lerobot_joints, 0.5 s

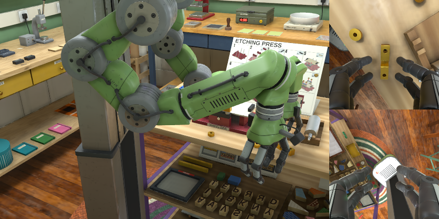R joints -1 -57 87 86 114 154 -113, 345 -192 196, 0 0 -100, -65 -76 0, 48, tips 18 -32 146, 18 32 147, -18 32 146, -18 -32 147. L joints 5 -15 38 80 133 131 -12, 440 230 52, 0 -1 -100, 75 66 -1, 46, tips 19 31 146, 18 -31 146, -18 -31 146, -18 31 147. Torso joints 820. Base. Camera 278 -943 715, -20 88 -43, 98 20 -4
{"right_j1.pos": -1.4, "right_j2.pos": -57.3, "right_j3.pos": 86.7, "right_j4.pos": 85.7, "right_j5.pos": 114.4, "right_j6.pos": 154.2, "right_j7.pos": -113.4, "right_grip.pos": 38, "right_thumb_x.pos": 18.3, "right_thumb_y.pos": -31.7, "right_thumb_z.pos": 146.4, "right_index_x.pos": 18.4, "right_index_y.pos": 31.9, "right_index_z.pos": 146.6, "right_middle_x.pos": -18.4, "right_middle_y.pos": 31.9, "right_middle_z.pos": 146.5, "right_ring_x.pos": -18.4, "right_ring_y.pos": -32.0, "right_ring_z.pos": 146.7, "left_j1.pos": 5.4, "left_j2.pos": -14.6, "left_j3.pos": 37.8, "left_j4.pos": 80.4, "left_j5.pos": 132.8, "left_j6.pos": 130.7, "left_j7.pos": -11.6, "left_grip.pos": 37, "left_thumb_x.pos": 18.6, "left_thumb_y.pos": 30.7, "left_thumb_z.pos": 146.3, "left_index_x.pos": 18.4, "left_index_y.pos": -31.3, "left_index_z.pos": 146.5, "left_middle_x.pos": -18.4, "left_middle_y.pos": -30.6, "left_middle_z.pos": 146.5, "left_ring_x.pos": -18.4, "left_ring_y.pos": 31.0, "left_ring_z.pos": 146.7, "t1.pos": 819.9, "forward.pos": 0.0, "left.pos": 0.0, "turn_left.pos": 0.0}

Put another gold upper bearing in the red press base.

{"right_j1.pos": -1.5, "right_j2.pos": -57.2, "right_j3.pos": 86.7, "right_j4.pos": 85.7, "right_j5.pos": 114.4, "right_j6.pos": 154.2, "right_j7.pos": -113.4, "right_grip.pos": 38, "right_thumb_x.pos": 18.3, "right_thumb_y.pos": -32.2, "right_thumb_z.pos": 146.3, "right_index_x.pos": 18.4, "right_index_y.pos": 32.0, "right_index_z.pos": 146.5, "right_middle_x.pos": -18.4, "right_middle_y.pos": 31.9, "right_middle_z.pos": 146.4, "right_ring_x.pos": -18.4, "right_ring_y.pos": -31.9, "right_ring_z.pos": 146.6, "left_j1.pos": 5.1, "left_j2.pos": -14.1, "left_j3.pos": 36.0, "left_j4.pos": 80.5, "left_j5.pos": 134.5, "left_j6.pos": 127.9, "left_j7.pos": -9.7, "left_grip.pos": 37, "left_thumb_x.pos": 18.6, "left_thumb_y.pos": 30.8, "left_thumb_z.pos": 146.3, "left_index_x.pos": 18.4, "left_index_y.pos": -31.4, "left_index_z.pos": 146.4, "left_middle_x.pos": -18.4, "left_middle_y.pos": -30.5, "left_middle_z.pos": 146.4, "left_ring_x.pos": -18.4, "left_ring_y.pos": 30.6, "left_ring_z.pos": 146.6, "t1.pos": 819.9, "forward.pos": 0.1, "left.pos": 0.0, "turn_left.pos": 0.0}
